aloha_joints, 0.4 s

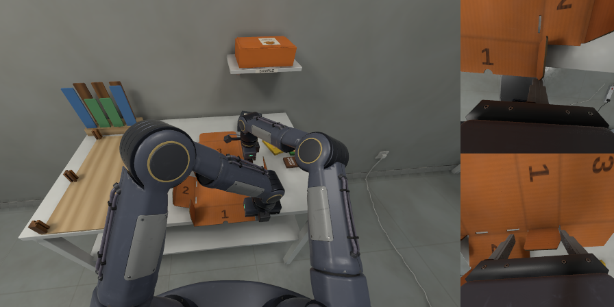R joints -7 65 15 52 -35 71 -68, 631 -75 47, 1 0 -100, 100 10 1, 95. L joints -41 51 7 100 -35 46 79, 373 -100 47, 11 1 -99, 10 -99 0, 0. Torso joints 493. Base. Head 0 45. Camera 55 -1 689, 70 0 -71, 0 -100 0
[-0.717, 0.896, 0.126, 1.744, -0.617, 0.796, 1.387, 0.00, -0.128, 1.141, 0.253, 0.915, -0.604, 1.246, -1.185, 0.86, 0.493, 0.000, 0.000, 0.000, 0.000, 0.787]

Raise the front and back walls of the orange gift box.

[-0.797, 0.847, 0.050, 1.743, -0.703, 0.791, 1.452, 0.00, -0.133, 1.039, 0.260, 1.041, -0.592, 1.244, -1.150, 0.85, 0.493, 0.000, 0.000, 0.000, 0.002, 0.787]
